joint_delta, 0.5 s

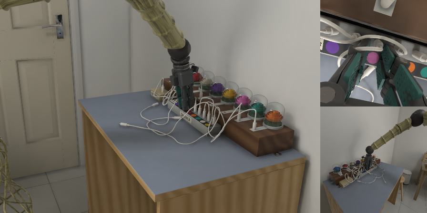R joints 106 12 41 78 -68 -44 42, 892 -31 60, 17 4 -99, 21 -98 0, 22. Torso joints 711. Base. Camera 457 -1414 591, 22 91 -35, 97 -23 1

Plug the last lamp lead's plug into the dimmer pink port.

R535523508550489491506500 B500500500
